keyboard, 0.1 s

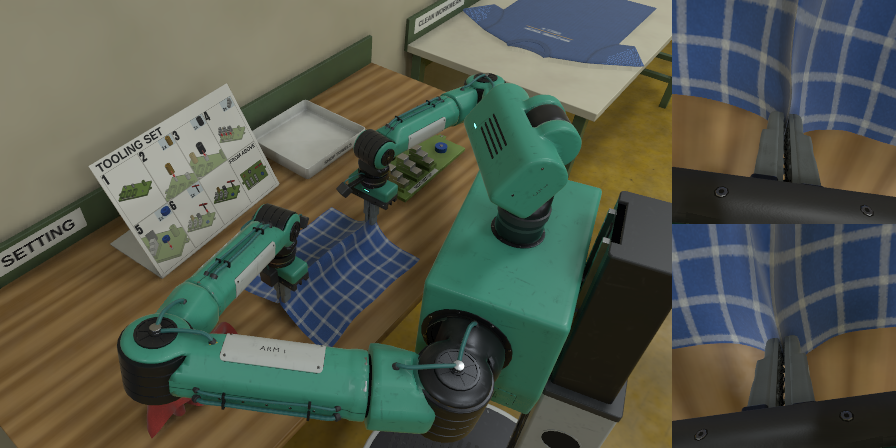R 79 967 1026, 0 100 0, -79 0 62, 3. L -119 966 788, 0 100 1, 79 1 -62, 3. Base. Camera 1023, 0 69 72, 100 1 0

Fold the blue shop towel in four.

R> d1 r23 z2 L> d1 r23 s1
